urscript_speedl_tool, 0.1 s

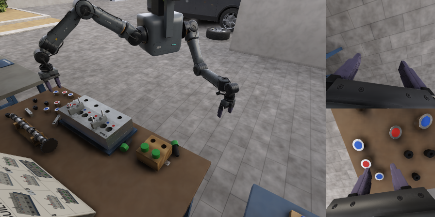R -689 588 967, 0 100 0, -55 0 -83, 47. L 456 794 979, 0 100 0, 86 0 50, 94. Base. Camera 1526, 1 61 79, 100 -1 0

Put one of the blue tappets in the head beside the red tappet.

speedl(in_tool([-0.122, -0.032, 0.070, 0.00, 0.00, 0.00]), a=5) # right
rq_move(126) # right
speedl(in_tool([0.000, 0.000, 0.000, 0.00, 0.00, 0.00]), a=5) # left
rq_move(0) # left
set_base([0.000, 0.000, 0.00])
